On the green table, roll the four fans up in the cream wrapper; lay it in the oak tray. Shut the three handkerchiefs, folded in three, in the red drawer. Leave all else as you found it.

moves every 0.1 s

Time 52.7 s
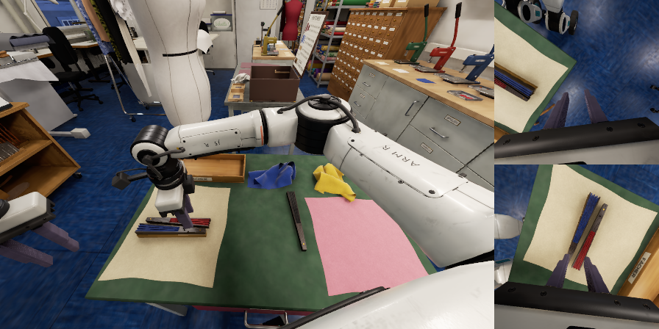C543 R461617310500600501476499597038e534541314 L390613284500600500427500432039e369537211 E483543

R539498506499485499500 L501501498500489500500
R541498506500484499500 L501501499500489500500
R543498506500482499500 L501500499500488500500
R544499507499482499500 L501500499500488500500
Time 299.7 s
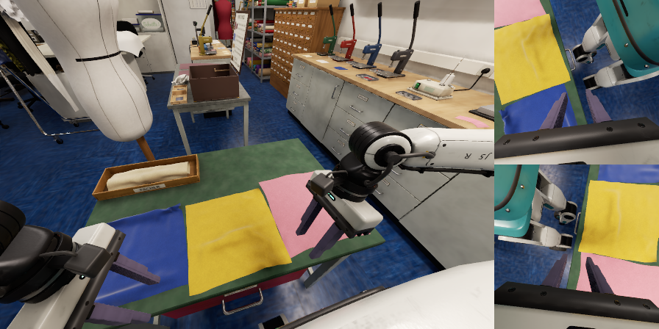C543 R538607288480596483470511595047e625539285 L455607262527596497510494401046e374560226 E483543

B442498537
B440498538
B441498537
B446498534
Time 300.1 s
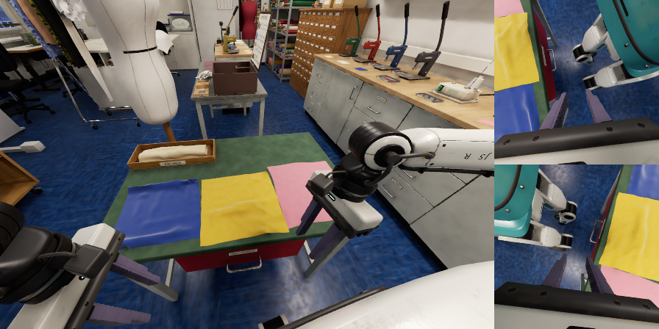C543 R538607288480596483470510595047e625539286 L455607262527596498511495401046e374560226 E483543

B453498529
L500500501 B464499523
B476500516
B489500508
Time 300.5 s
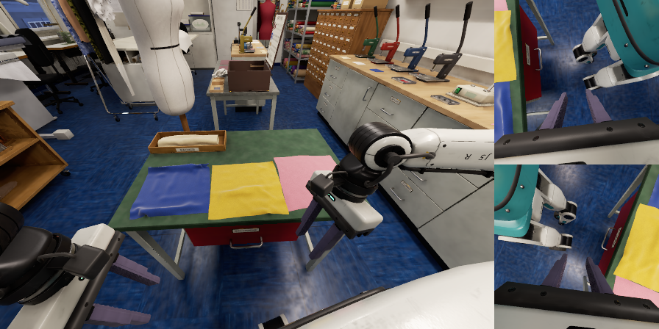C543 R538607288479596483470510595047e625539286 L455607262527596498511495401046e374560226 E483543

hold
hold
hold
hold
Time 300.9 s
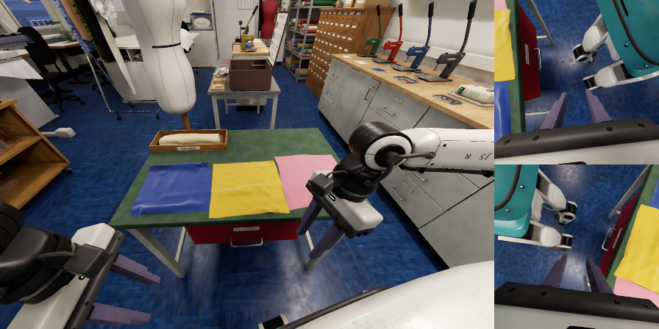C543 R538607288479596483470510595047e625539285 L455607262527596498511495401046e374560226 E483543

hold
hold
E502503
E507513
E512523
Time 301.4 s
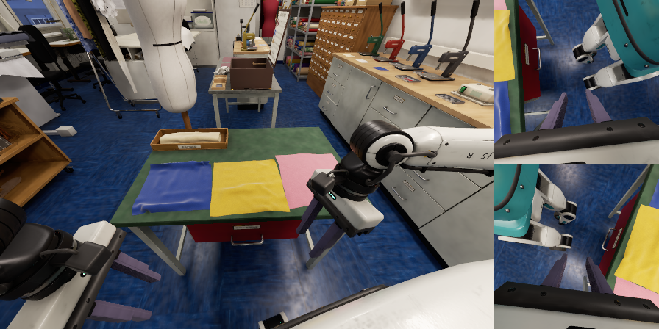C544 R538607288479596483471510595047e626538284 L455607263527596498510495401046e374560227 E483544

E512524
hold
hold
hold
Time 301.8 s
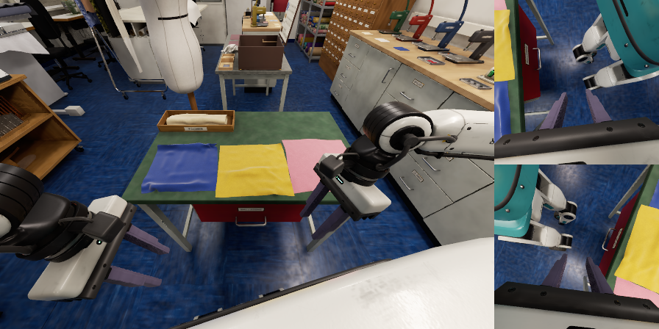C549 R541605287479596484475510596047e628536280 L457605265527596496506495400046e374558233 E486549

hold
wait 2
R499502500
R496511501502501499500
R493521502504503498495
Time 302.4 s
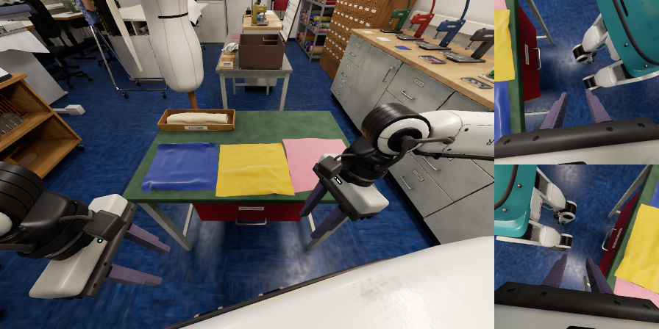C549 R540606287479597485475510596047e627537281 L457605265527596496505495400046e374558233 E486549

R490529502505504498500
R487534503506504499492
R486537504507505498500
R486538504508506498496
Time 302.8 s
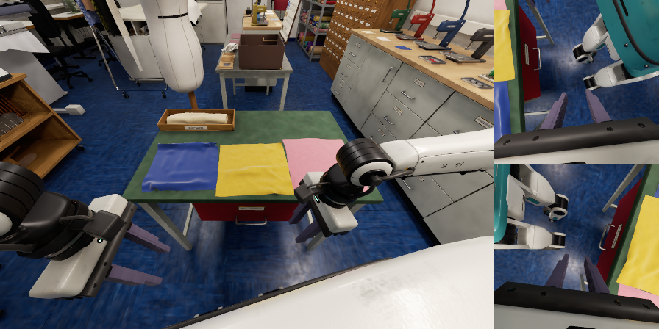C549 R536620288481598493481503598039e621541290 L457605265526596496505495400046e374558233 E486549

R486538504509506498500e475517525
R486536505509505498500e474519524
R486532506510504498500e471524521
R487529506511504498497e471525518
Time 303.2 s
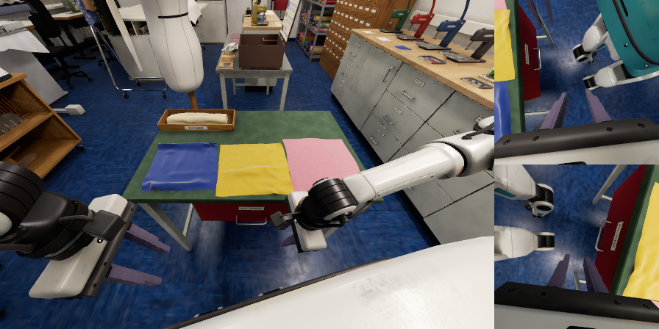C549 R529638290485598510490489599035e609550300 L457605265526596496505495400046e374558233 E486549

R487527509512504498500
R486525512514504498500
R486524515516504497500
R486524517517504497500
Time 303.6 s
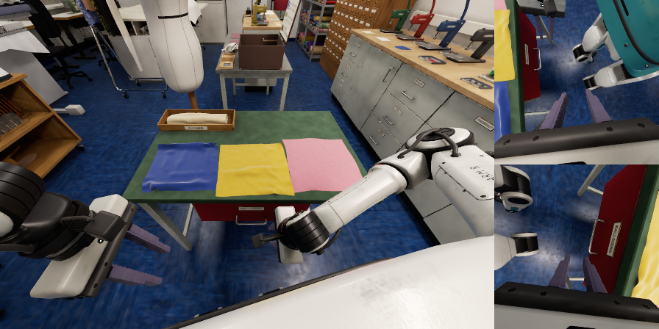C549 R523650295490595531495469595032e593563306 L457605265526596496505495400046e374558233 E486549

R486523517517504497500
R486521517516504497497e460527502
R487519516515504497500e453514506
R489516516514503498500e449502508
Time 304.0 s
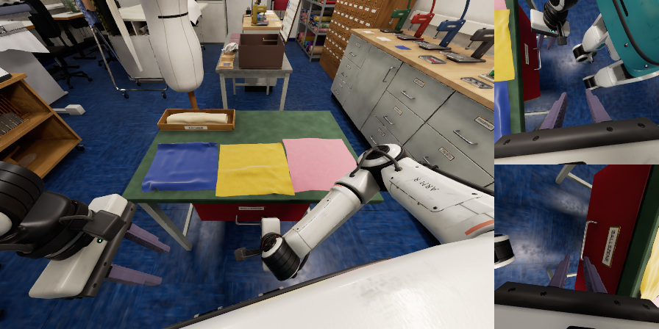C549 R516659303497585553499447585032e575574307 L457605265526596496505495400046e374558233 E486549

R491512513512503499500e457500505
R494509509509502499500e469503500
R497505505504501499500e484503498
Re496501499
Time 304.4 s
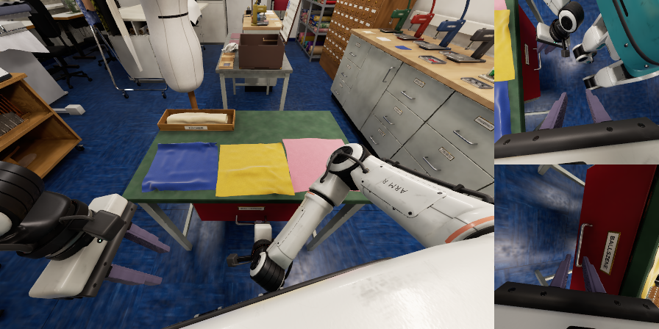C549 R513663307500576564500436576029e561575308 L457605265527596496505495400046e374558233 E486549

R500501500500500500500
R500500499
hold
R500501500
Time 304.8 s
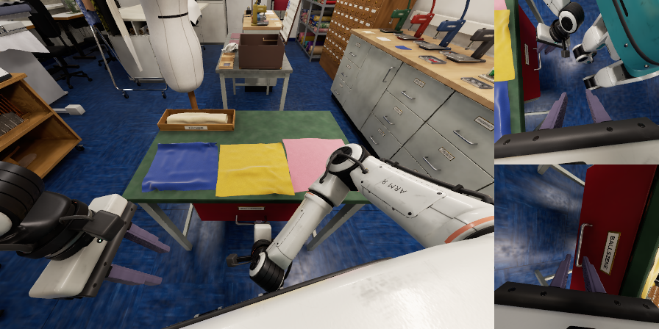C549 R513663307500576565500435576029e561575308 L457605265527596496505495400046e374558233 E486549

R500504504
R501508508
R501511511e498497501
R500512511e497497501
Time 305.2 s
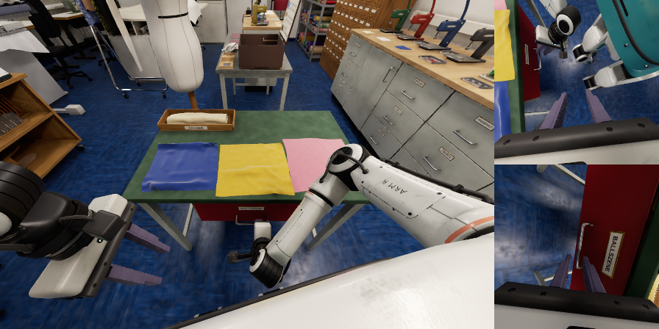C549 R514666309500576564500436576029e561574308 L457605265527596496505495400046e374558233 E486549

R499510510e498498501
R500508507
R500504505
R500501501
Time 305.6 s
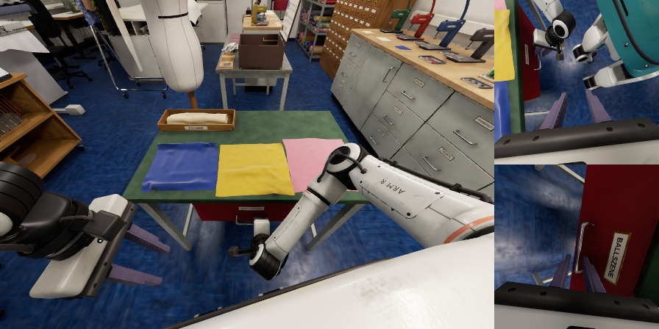C549 R513670313500576565500435576029e560574308 L457605265527596496505495400046e374558233 E486549

hold
hold
R500500500500500500471
hold
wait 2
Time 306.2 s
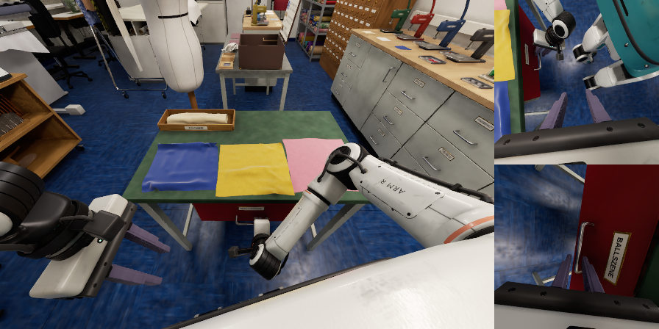C549 R513670313500576565500435576014e560574308 L457605265527596496505495400046e374558233 E486549

hold
hold
hold
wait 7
R500501495498501501500
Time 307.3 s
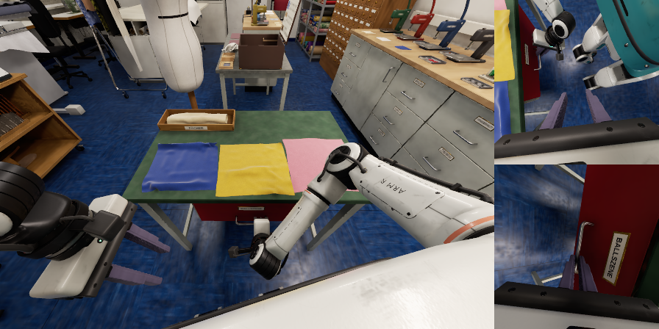C549 R513670314500576565499435576010e560574308 L457605265527596496505495400046e374558233 E486549

R500501491496501501500
R500501486494501501500
R499501483493501501500
R499501483493501501500
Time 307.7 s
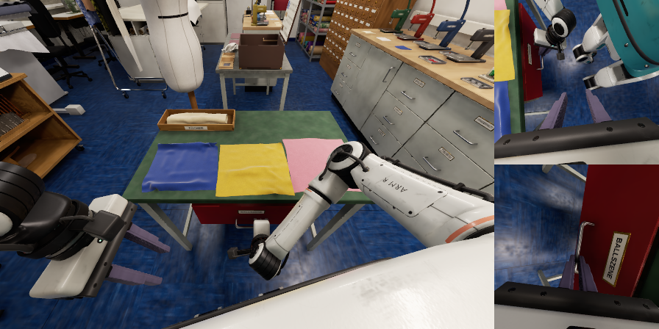C549 R513670310501580559499441580010e561574309 L457605265527596496505495400046e374558233 E486549

R499501482492501501500
R499502479491500502500
R499502476491500502500
R499502473489501501500
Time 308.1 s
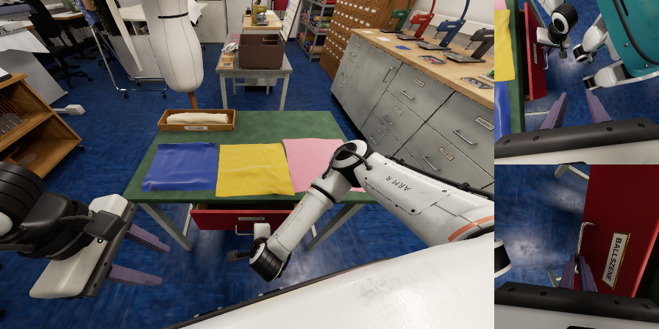C549 R513670303501586552499448586010e562573309 L457605265527596496505495400046e374558233 E486549

R499502471488501501500
R499502470488501502500e505498501
R499502469487501502500
R499502470488501502500
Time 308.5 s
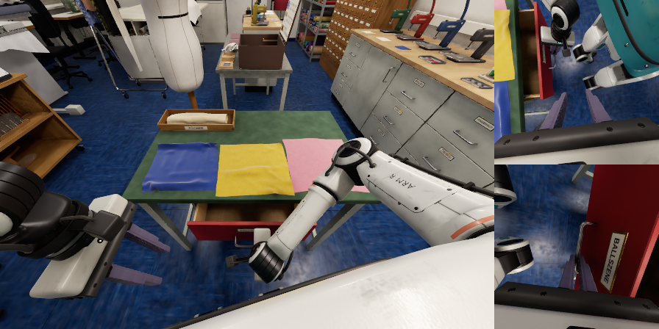C549 R514670293501593537499463593010e564572310 L457605265527596496505495400046e374558233 E486549

R499503470489501502500
R499503469489501501500
R498503469489501501500
R498502469490501502500
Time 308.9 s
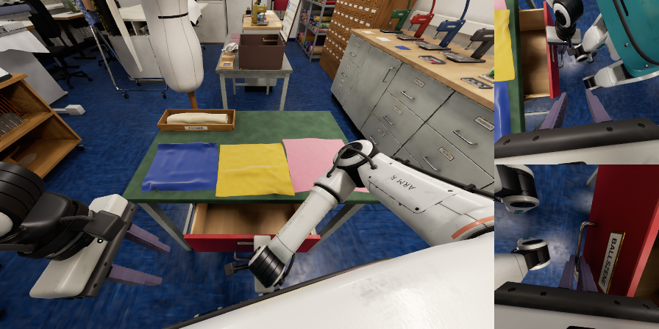C549 R514670280501597523499477597010e564573309 L457605265527596496505495400046e374558233 E486549

R498502468490501502500
R498502468490502502500e500505498
R498502469491502501500
R498502471492501501500
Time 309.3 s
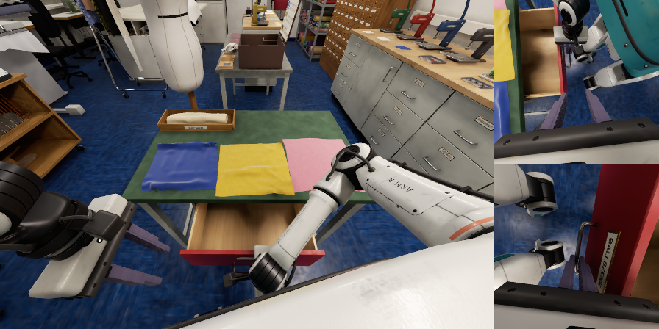C549 R514670269502599512499488599010e564574308 L457605265527596496505495400046e374558233 E486549

R498502474492501502500
R498502478493502502500
R498502483495502501500
R498502488
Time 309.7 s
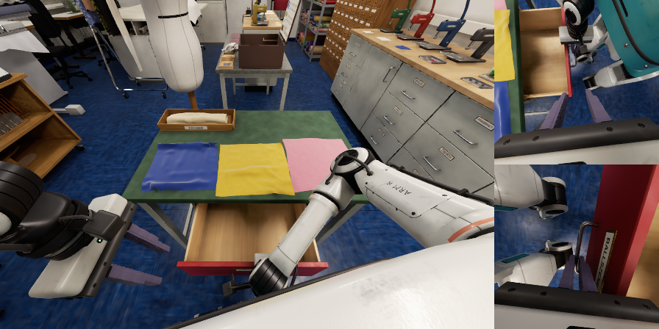C549 R514670262501600505499495600010e564577307 L457605265527596496505495400046e374558233 E486549

hold
hold
R498502497498501502500
hold
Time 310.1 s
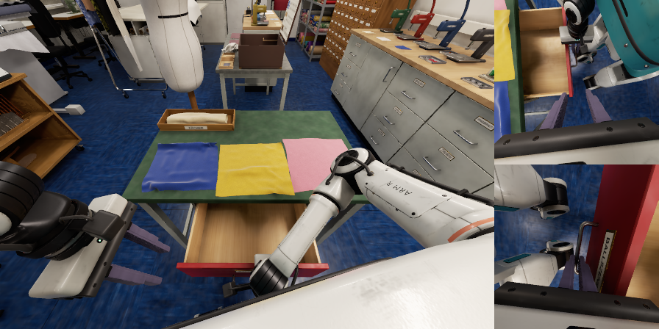C549 R514670261501600504499496600010e564577307 L457605265527596496505495400046e374558233 E486549

hold
R498502497499502501510
R498502496499502501509
hold
hold
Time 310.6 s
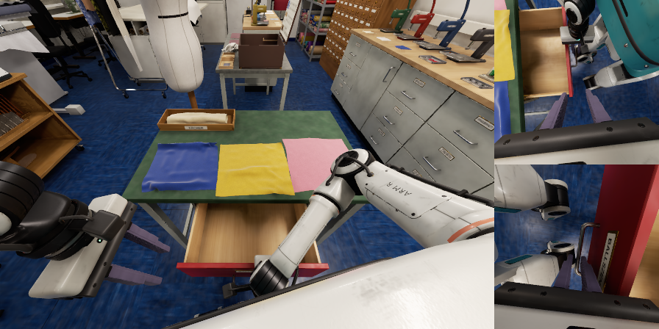C549 R513671260500600503500497600020e564577307 L457605265527596496505495400046e374558233 E486549

hold
hold
hold
hold
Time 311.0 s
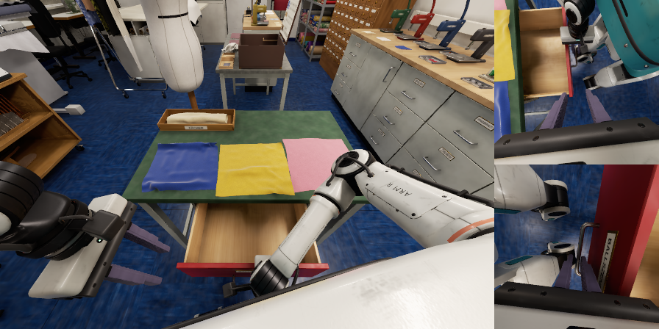C549 R513671260500600503501497600019e564578307 L457605265527596496505495400046e374558233 E486549

R500495499497500500500
R500489499494501500500
R500485498493501501500
R501484497492501501500
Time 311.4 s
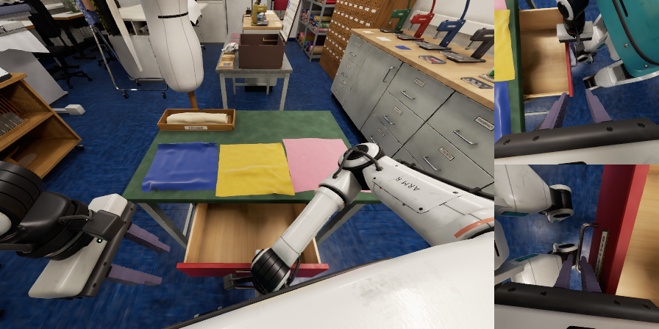C549 R513666259499600494502506600019e568574308 L457605265527596496505495400046e374558233 E486549

R501481498490501501500 L500500501
R502477498489500501500 L500500502
R503473499489500502500e519476506 L501500505
R504470499490500502500 L502501508
